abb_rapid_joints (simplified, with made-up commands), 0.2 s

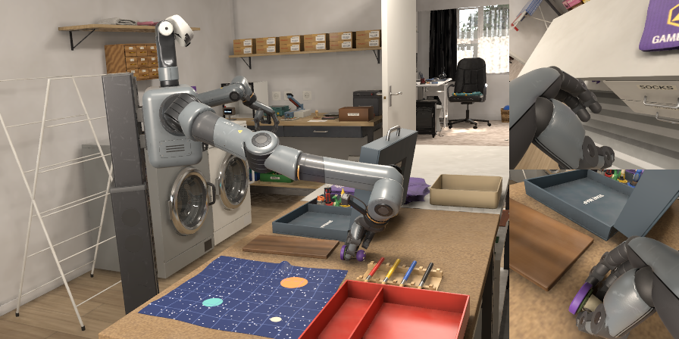R joints 44 52 -18 26 89 -107 -85, 455 -515 21, -40 14 -91, 38 93 -2, 23, tips 17 22 123, 25 68 124, 6 54 124, -13 40 66. L joints -34 75 38 133 65 -71 35, 422 447 233, 0 1 -100, -99 -16 0, 44, tips 17 -16 123, 26 -77 124, 6 -77 124, -13 -41 66. Torso joints 638. Base. Camera -6 -1910 546, 15 97 -19, 98 -16 -5
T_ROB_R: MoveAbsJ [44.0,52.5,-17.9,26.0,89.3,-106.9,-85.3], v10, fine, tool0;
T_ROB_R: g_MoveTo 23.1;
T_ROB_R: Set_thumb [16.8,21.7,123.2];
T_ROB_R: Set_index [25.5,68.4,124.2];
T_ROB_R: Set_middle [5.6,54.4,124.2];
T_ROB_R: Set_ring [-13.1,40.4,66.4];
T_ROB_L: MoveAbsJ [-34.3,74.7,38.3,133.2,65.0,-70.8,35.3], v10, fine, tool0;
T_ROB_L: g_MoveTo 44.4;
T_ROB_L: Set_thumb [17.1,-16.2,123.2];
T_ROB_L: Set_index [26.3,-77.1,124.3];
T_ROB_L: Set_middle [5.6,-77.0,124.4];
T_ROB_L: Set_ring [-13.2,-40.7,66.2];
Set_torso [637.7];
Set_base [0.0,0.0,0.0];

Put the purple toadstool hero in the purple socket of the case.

T_ROB_R: MoveAbsJ [44.5,52.7,-17.2,26.6,88.7,-106.2,-85.6], v50, fine, tool0;
T_ROB_R: g_MoveTo 14.8;
T_ROB_R: Set_thumb [17.3,27.6,122.6];
T_ROB_R: Set_index [25.6,65.6,123.8];
T_ROB_R: Set_middle [5.6,51.4,123.2];
T_ROB_R: Set_ring [-13.1,40.3,63.7];
T_ROB_L: MoveAbsJ [-34.3,74.8,38.3,133.4,64.9,-71.0,35.6], v20, fine, tool0;
T_ROB_L: g_MoveTo 44.3;
T_ROB_L: Set_thumb [17.2,-16.1,123.2];
T_ROB_L: Set_index [26.2,-76.3,124.3];
T_ROB_L: Set_middle [5.6,-76.6,124.4];
T_ROB_L: Set_ring [-13.4,-40.8,65.7];
Set_base [-0.3,0.0,0.1];
